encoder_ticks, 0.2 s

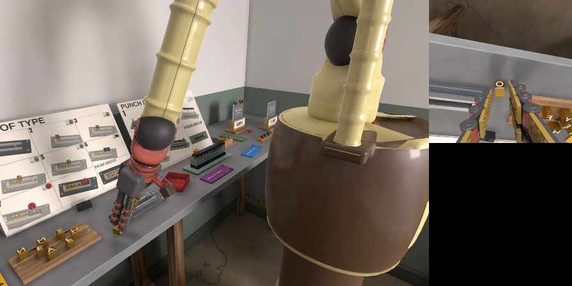R joints -56 17 68 76 -90 16 128, 407 426 911, 40 11 -91, -26 96 1, 25. Torso joints 415. Base. Camera -107 710 1332, 57 -73 -36, -78 -62 2
1411,2236,2823,2908,1028,2225,3501,25,415,0,0,2048

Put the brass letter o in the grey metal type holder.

1416,2249,2830,2889,1023,2223,3503,25,415,0,0,2048
